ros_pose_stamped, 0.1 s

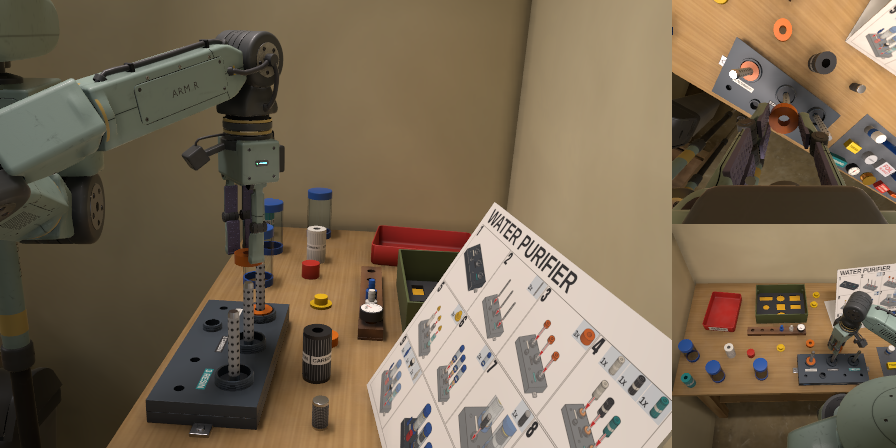R 492 -125 182, 0 0 -100, 35 -94 0, 36. Base. Camera 437 -935 459, 20 94 -29, 98 -20 4
pose: {position: {x: 0.4919, y: -0.1247, z: 0.1824}, orientation: {x: 0.984, y: 0.177, z: 0.002, w: 0.001}}
gripper: {position: 0.0360}
base: {forward: 0.0000, left: 0.0000, turn_left: 0.000}

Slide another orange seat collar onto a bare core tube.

pose: {position: {x: 0.4903, y: -0.1302, z: 0.1718}, orientation: {x: 0.984, y: 0.176, z: 0.001, w: 0.002}}
gripper: {position: 0.0000}
base: {forward: 0.0001, left: 0.0000, turn_left: 0.000}
